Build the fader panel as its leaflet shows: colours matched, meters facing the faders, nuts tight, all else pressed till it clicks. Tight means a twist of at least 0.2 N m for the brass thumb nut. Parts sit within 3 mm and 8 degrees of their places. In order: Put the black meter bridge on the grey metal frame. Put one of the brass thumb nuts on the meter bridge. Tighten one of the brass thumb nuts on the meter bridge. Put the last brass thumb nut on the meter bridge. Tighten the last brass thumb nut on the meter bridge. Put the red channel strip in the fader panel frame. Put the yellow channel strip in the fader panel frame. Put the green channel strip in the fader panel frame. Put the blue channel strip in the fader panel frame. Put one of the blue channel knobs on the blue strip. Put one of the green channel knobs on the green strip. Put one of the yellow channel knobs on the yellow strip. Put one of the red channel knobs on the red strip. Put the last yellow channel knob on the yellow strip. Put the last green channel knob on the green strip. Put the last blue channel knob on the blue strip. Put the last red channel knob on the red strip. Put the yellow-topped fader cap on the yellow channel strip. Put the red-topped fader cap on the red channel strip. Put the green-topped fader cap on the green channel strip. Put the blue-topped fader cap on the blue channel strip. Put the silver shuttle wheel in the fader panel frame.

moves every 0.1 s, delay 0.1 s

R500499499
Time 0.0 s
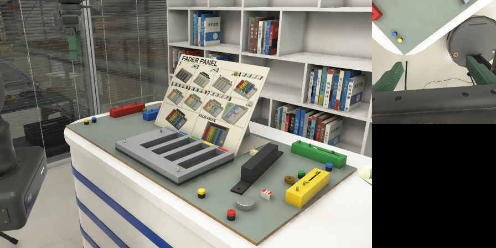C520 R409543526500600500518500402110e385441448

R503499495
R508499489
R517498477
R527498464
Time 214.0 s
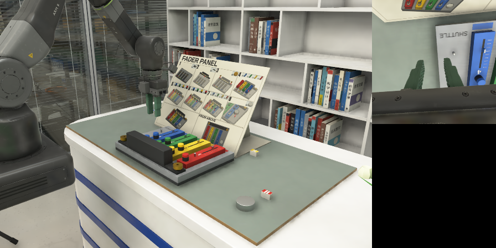C520 R470596533500600499566499425034e427461499

R480506560
R481507560
R485506560
R491506561
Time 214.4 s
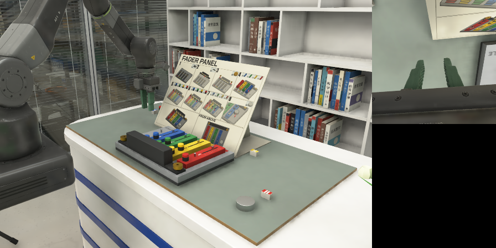C520 R462599559500600499566499425034e422469512

R499505562
R507504561
R515503560
R521504558
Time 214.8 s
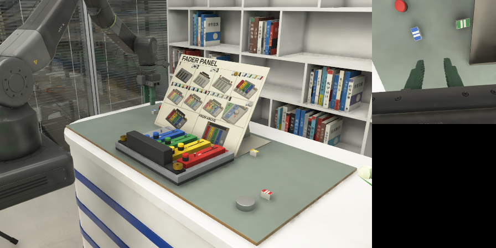C520 R463602590500600499566499424034e421488529

R521507552
R518511543
R511514525
R505514509
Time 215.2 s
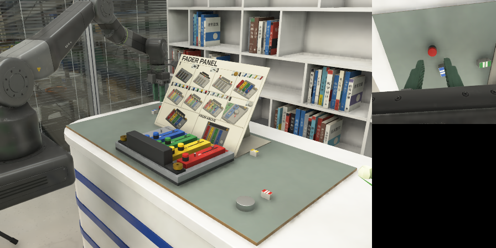C520 R470606608500600499566499425034e424505537

R502508501
hold
hold
hold
hold
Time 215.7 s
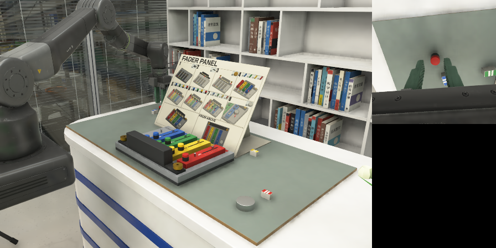C520 R471609609500600500566500425034e425510539

hold
R500498498
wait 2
R500499498
hold
R500500499
R500506498
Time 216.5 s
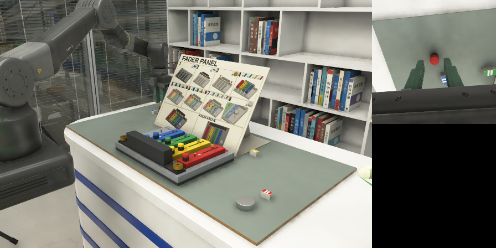C520 R471609609500600500566500425034e425510539

R500512497
R500514497
R500512498
R500507499
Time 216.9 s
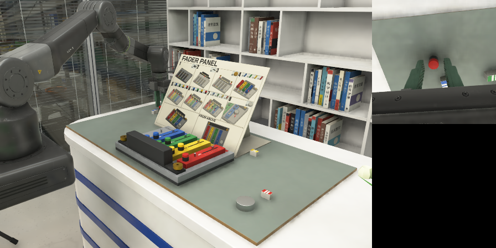C520 R471614608500600500566500425034e426512539

R500501499500500500466
hold
hold
hold
